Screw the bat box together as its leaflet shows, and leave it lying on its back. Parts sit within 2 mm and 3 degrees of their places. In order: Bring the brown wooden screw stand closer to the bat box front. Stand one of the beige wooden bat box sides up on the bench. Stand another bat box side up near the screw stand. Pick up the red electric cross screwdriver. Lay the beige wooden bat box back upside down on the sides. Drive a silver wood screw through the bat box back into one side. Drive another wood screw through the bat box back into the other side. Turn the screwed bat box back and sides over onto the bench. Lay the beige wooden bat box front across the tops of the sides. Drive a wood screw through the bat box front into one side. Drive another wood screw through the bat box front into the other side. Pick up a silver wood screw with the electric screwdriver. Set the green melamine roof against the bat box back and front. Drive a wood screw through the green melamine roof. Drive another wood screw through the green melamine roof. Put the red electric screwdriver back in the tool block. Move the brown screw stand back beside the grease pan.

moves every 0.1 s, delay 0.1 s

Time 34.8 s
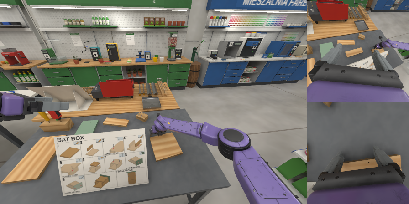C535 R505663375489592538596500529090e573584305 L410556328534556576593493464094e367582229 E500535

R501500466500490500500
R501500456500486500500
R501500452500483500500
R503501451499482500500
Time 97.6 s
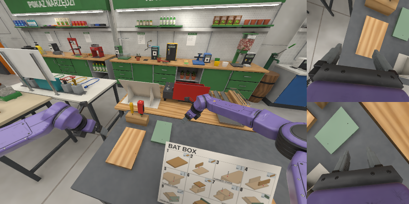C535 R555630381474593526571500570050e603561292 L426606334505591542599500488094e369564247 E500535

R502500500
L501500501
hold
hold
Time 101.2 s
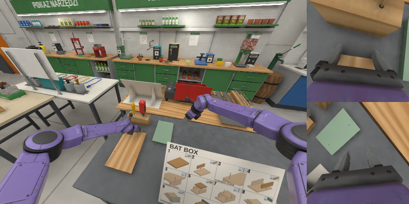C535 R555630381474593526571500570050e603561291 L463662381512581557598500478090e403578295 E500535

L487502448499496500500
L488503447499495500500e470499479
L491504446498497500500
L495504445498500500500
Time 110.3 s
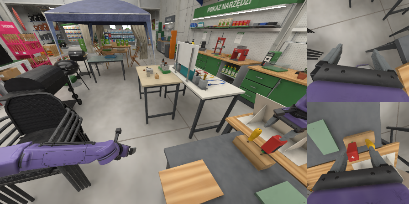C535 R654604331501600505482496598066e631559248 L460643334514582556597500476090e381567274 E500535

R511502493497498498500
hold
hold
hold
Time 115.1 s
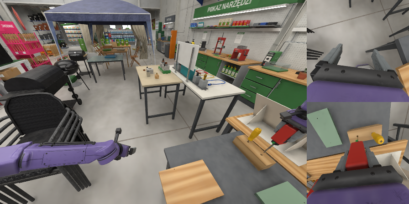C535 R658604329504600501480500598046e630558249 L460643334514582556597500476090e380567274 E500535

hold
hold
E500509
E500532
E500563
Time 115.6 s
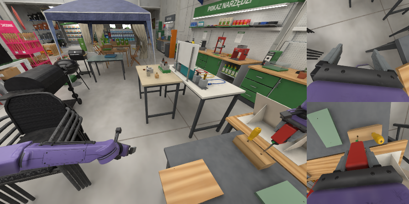C537 R658604330504600501480500598046e630558249 L460643335514582556597500476090e380567274 E500537

E499586
E499591
E499571
hold
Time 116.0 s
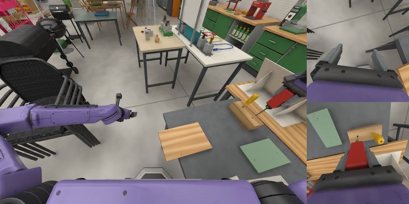C556 R657597335504600501479500598046e630551255 L459636339513582556597501476090e380560278 E500556

hold
hold
hold
hold
hold
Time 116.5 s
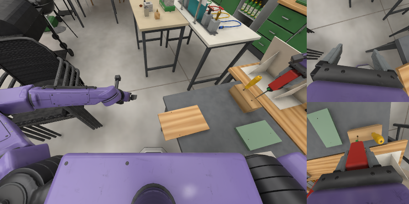C560 R657596337504600501479500598046e630550257 L459635341513582556597501476090e380559279 E500560

L499500500501501500500
L499502505505506501500
L498505509511511502500
L497507512515515502500
L497507511516516502465
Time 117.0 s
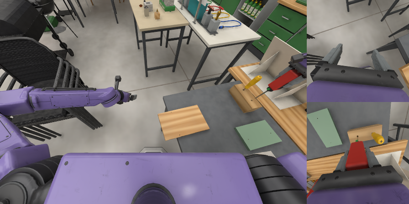C560 R657596337504600501479500598046e630550257 L459636343518576562594505466090e378561277 E500560

L499506509516516502500
L500505507516516503500
L502505505516516503500
L503505503516516503500
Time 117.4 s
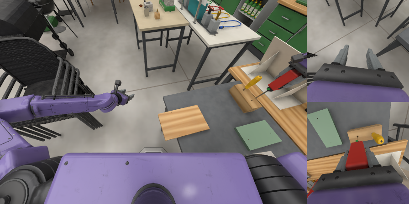C560 R657596337504600501479500598046e630550257 L459638346529564571585517450055e376566274 E500560

L504505501516516502500
L504504499516515502500
L505504497516515503500
L506504494516515503500
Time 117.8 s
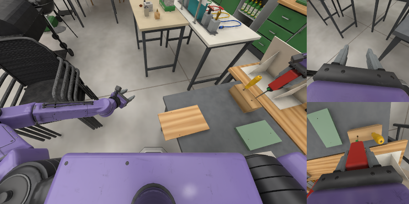C560 R657596337504600501479500598046e630550257 L461640346541551576574531440055e374571270 E500560

L508503492516516503500
L508503490516516503500
L509502489516516503500
L510503486517515503500
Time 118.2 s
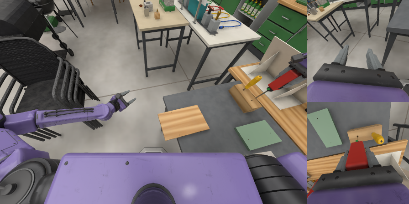C560 R657596337504600501479500598046e630550257 L464641343554538575559546434055e372576266 E500560

L512502484517515503500
L514503482517515503500
L515502480517515504500
L516503479517515504500
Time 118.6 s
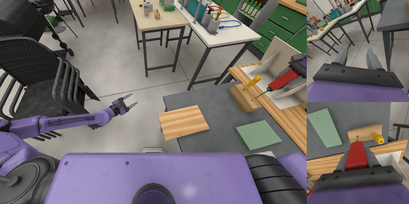C560 R657596337504600501479500598046e630550257 L468642337566526571545562436055e372580264 E500560

L517503476517515504500
L518503475517515503500
L520503472517514503500
L521504472517514504500
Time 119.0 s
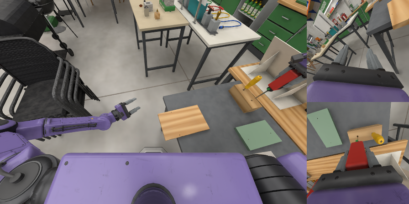C560 R657596337504600501479500598046e630550257 L475643329577515563530577444055e373583266 E500560

L523505469518514504500
L523505469518514504500
L525506467518513504500e508514508
L526507467518513504500e509516508
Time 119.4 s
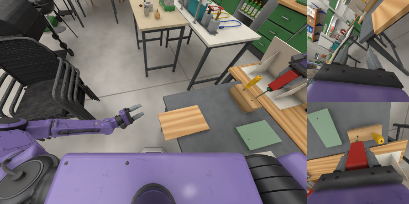C560 R657596337504600501479500598046e630550257 L484645318586507551517589458055e376587269 E500560

L528509465518513504500
L530509465518513504500
R499498500 L531511464518512505500
L533513466518511505500
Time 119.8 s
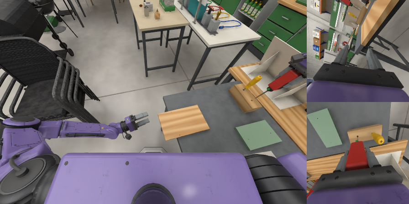C560 R657596337504600501479500598046e630550257 L494649306592502538507597478055e380593273 E500560

L532515468517511504500
L530514472516510503500e519523509
L522511480512507503500
L514507488507504502500
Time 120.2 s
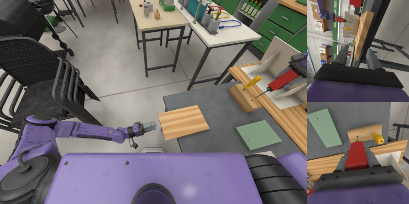C560 R657596337504600501479500598046e630550257 L505654296596500527501600497055e387601277 E500560

L506503494
hold
L500501499500500500500
hold
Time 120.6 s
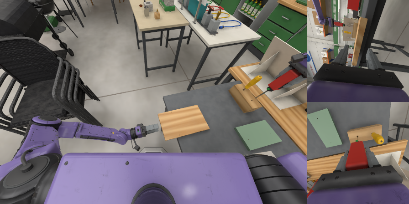C560 R657595337504600501479500598046e630550257 L507654294597500526500600500055e388602277 E500560

hold
hold
L514499504
L529499507501500500500
L541499510
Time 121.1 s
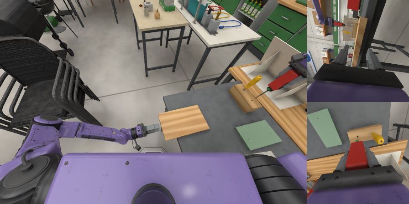C560 R657595337504600501479500598046e631550257 L512654296597500526500600500055e391605279 E500560

L542500510e527519510
L541500510e528519508
L537500509e526517506
L525500506
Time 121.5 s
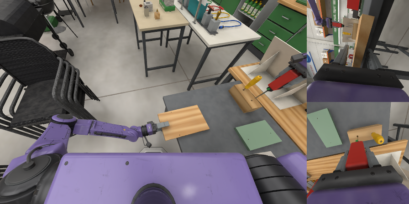C560 R657596337504600501479500598046e630550257 L526655299597499526500600501055e401611283 E500560

hold
hold
hold
R499498499
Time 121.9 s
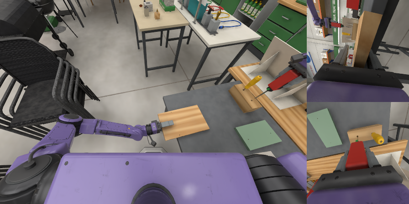C560 R657596337504600501479500598046e630550257 L529655300597500526500600501055e403613283 E500560

hold
L500499500500500500460
L500499500500500500460
L500499500500500500460
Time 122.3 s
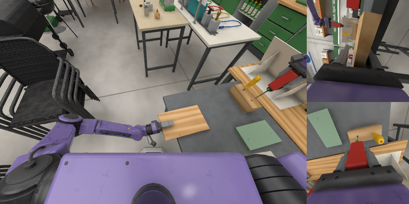C560 R657596337504600501479500598046e630550256 L529655300597500526500600501022e403613283 E500560

L499500499500500500478
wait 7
L498499499
hold
hold
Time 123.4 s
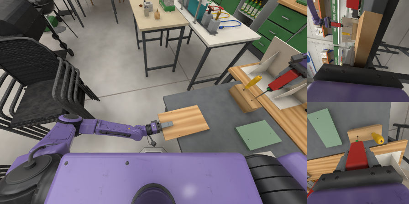C560 R657596337504600501479500598046e630550256 L529655300597500526500600500022e403613283 E500560

hold
hold
L493482502
L485466504
L469458509e465469496
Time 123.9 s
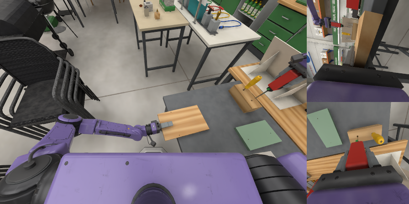C560 R657596337504600501479500598046e630550256 L528652300597502526498600500022e399609283 E500560

L457463513e462463494
L448469516e461457491
L446470518e463454488
L445471518e465454482
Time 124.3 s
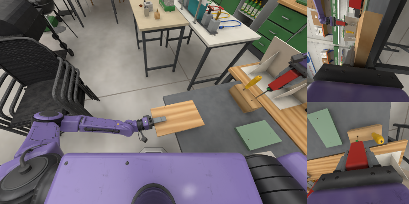C560 R657596337504600501479500598046e630550256 L513639305597502526498600500022e386594280 E500560

L445472518
L445472517
L449473516
L464481512
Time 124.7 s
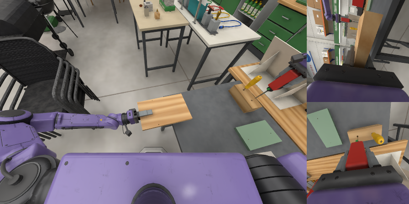C560 R657596337504600501479500598046e630550256 L493630310597502525498600500022e375578271 E500560

hold
L496497501
hold
hold
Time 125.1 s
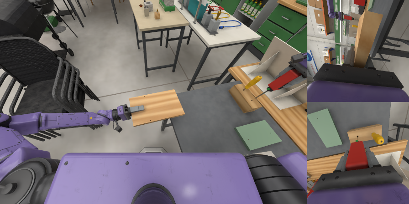C560 R657596337504600501479500598046e630550256 L487627313597501526499600500022e373576268 E500560

hold
B497500500
B491500499
B483500498
